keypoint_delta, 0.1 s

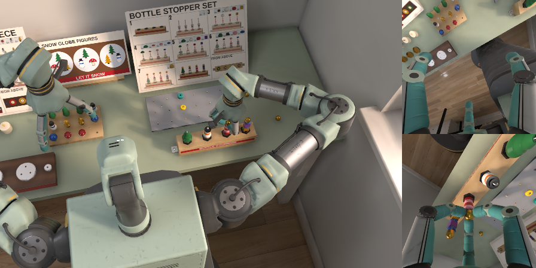R 125 1200 681, 0 100 0, -34 0 94, 15, tips 0 -15 133, 14 8 133, -13 8 133. L -332 940 540, 0 100 0, 98 0 22, 142, tips 0 82 147, 71 -41 147, -71 -41 147. Base. Camera 1315, 3 88 47, 100 -3 0

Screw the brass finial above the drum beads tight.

R500500501495501513504501484t500501498i498498497m503499497 L500500500 B500500500
